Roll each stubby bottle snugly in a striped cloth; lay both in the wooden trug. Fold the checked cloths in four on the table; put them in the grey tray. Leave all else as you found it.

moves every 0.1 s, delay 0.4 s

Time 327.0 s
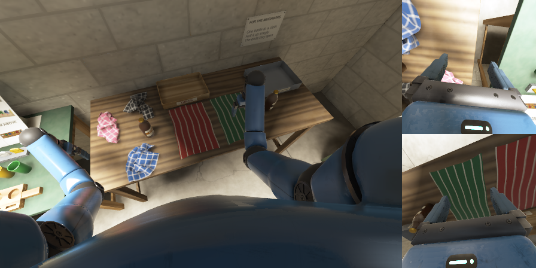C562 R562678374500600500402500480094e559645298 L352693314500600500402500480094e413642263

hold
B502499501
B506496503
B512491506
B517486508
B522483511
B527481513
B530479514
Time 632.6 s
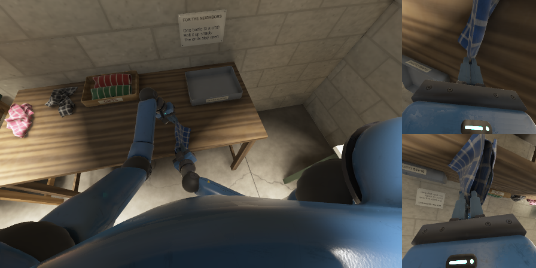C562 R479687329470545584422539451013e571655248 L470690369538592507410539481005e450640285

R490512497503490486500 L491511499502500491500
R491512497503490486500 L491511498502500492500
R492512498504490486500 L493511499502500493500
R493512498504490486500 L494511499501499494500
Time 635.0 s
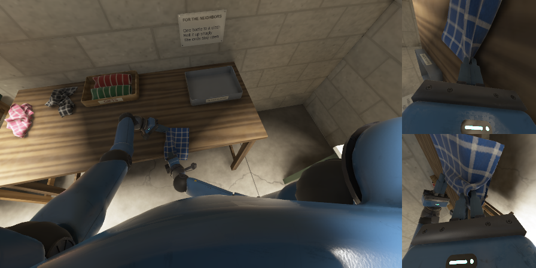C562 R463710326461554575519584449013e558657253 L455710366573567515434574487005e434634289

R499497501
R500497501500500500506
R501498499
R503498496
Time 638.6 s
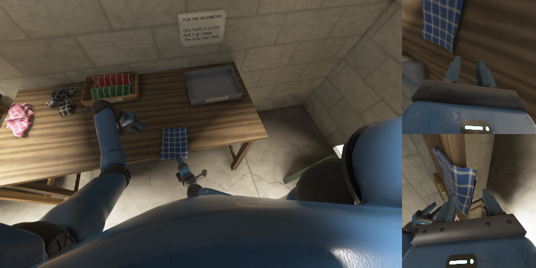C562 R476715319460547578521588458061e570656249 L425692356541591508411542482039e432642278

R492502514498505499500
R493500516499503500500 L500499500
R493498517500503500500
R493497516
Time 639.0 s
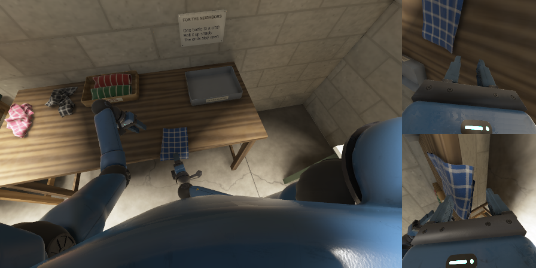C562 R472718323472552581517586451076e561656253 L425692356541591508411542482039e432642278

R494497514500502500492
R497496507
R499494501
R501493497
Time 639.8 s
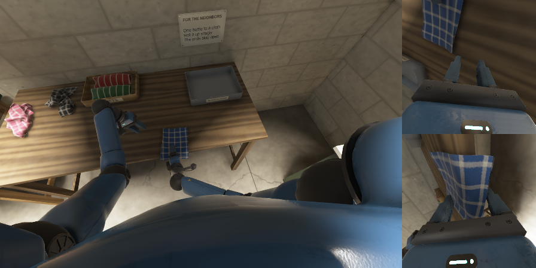C562 R468716333477553582514585449071e550656256 L425692356541591508411542482039e432642278

R500494498
R500495499500500500492
R501497499
R501500499500500500492
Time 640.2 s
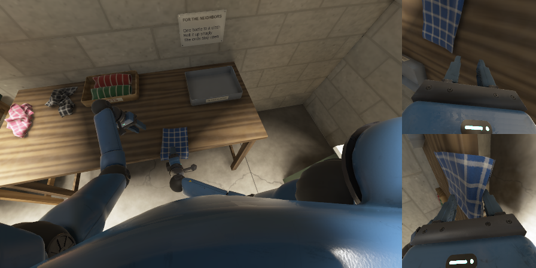C562 R468713330477553582514585449054e552656255 L425692356541591508411542482039e432642278

R501501498
R500502498500500500492
R500503498
R500502498500500500492
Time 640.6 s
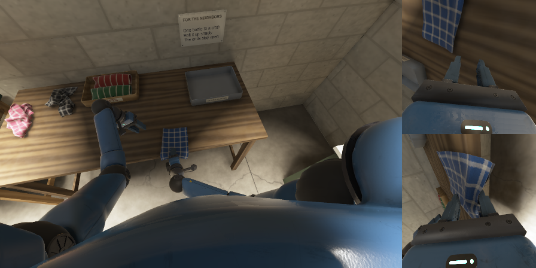C562 R468711330477553582514585449038e553657255 L425692356541591508411542482039e432642278

R501501499
R501501500500500500492
hold
R500500500501500500494
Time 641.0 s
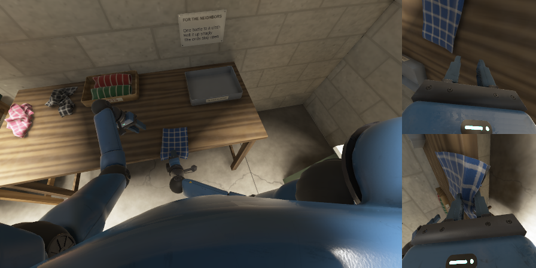C562 R468712329477553582514585449022e553656255 L425692356541591508411542482039e432642278

hold
R500500500500500500497
hold
hold
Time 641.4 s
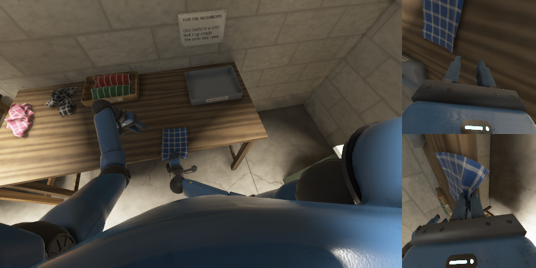C562 R469712329477553582514585449009e553657255 L425692356541591509411542482039e432642278

hold
R500498501499500500497
R500495502
R500491504499500501500
R500486505499499502500
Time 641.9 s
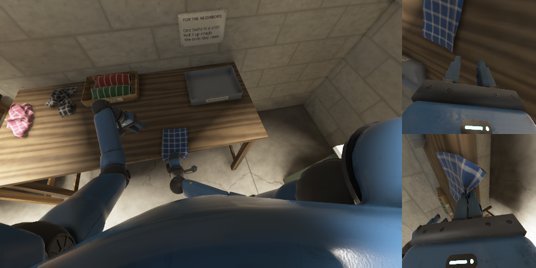C562 R469712329477553582514585449007e553657255 L425692356541591509411542482039e432642278

R501483506498499502500
R501480506498499502500
R501479507498499502500
R501478508
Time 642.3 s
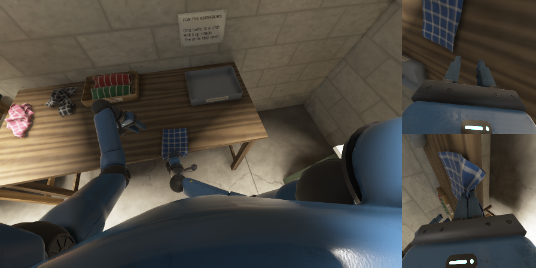C562 R469709330477554581513584448007e554657255 L425692356541591508411542482039e432642278

R502477509498499501500
R503476510498499501500
R505474511498499501500
R505473511498499501500
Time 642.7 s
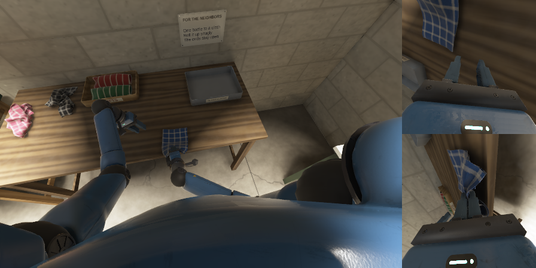C562 R469701333474555579512583446007e556657254 L425692356541591509411542482039e432642278

R505473512498499500500
R505474512498499500500
R506474512498499501500
R508474512498499501500
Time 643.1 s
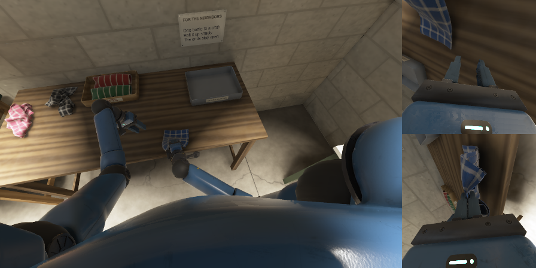C562 R471690338471558577511581443007e557657254 L425692356541591508411542482039e432642278

R510476513
R513477514499500500500
R516478516499500500500
R517479516
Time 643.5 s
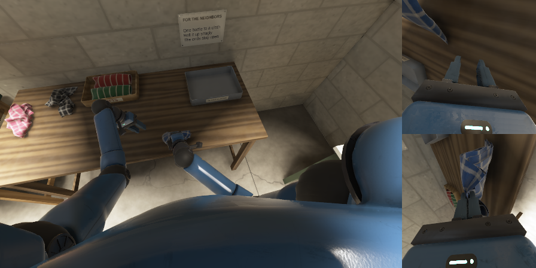C562 R473678343469560574512579440007e556657254 L425692356541591508411542482039e432642278

R518480516499500500500
R519480516
R519479516
R518479516499500500500
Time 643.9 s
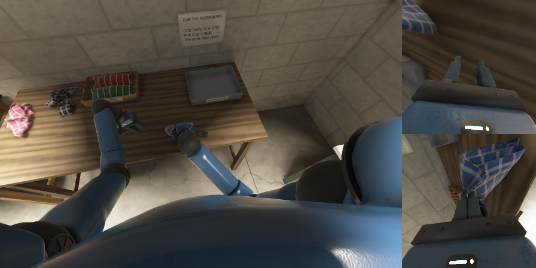C562 R479668350469561573512578439007e554657256 L425692356541591509411542482039e432642278

R518480516
R518480516
R516482515500500500500
R514485512499499500500
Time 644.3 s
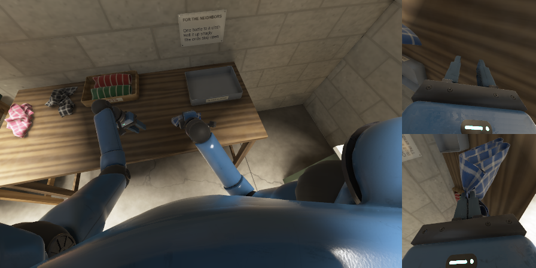C562 R487659357468562572512578438007e553656259 L425692356541591509411542482039e432642278

R510489508
R506492505
R503496502
R501499501
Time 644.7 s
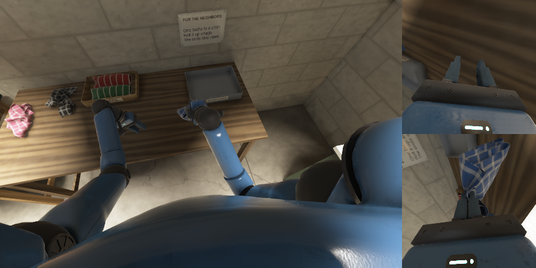C562 R495651364468563571512577438007e550656264 L425692356541591508411542482039e432642278

hold
hold
hold
hold
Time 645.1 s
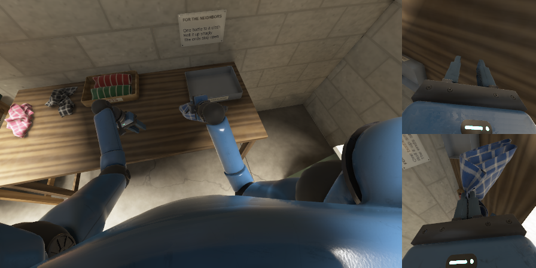C562 R497648366468563570513577437007e549655267 L425692356541591508411542482039e432642278

hold
hold
hold
hold
